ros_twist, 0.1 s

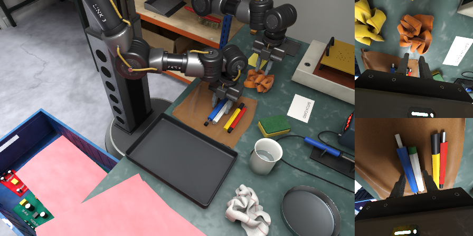R 431 -43 28, 0 -10 -99, 100 0 0, 45. L 495 141 109, 0 0 -100, 100 -1 0, 27. Base. Camera 637 -634 741, -35 51 -79, 83 56 0

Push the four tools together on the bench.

right_twist: {linear: {x: -0.003, y: -0.004, z: 0.031}, angular: {x: 0.00, y: 0.00, z: 0.00}}
right_gripper: {position: 0.045}
left_twist: {linear: {x: 0.000, y: 0.000, z: 0.000}, angular: {x: 0.00, y: 0.00, z: 0.00}}
left_gripper: {position: 0.027}
cmd_vel: {linear: {x: 0.000, y: 0.000}, angular: {z: 0.00}}
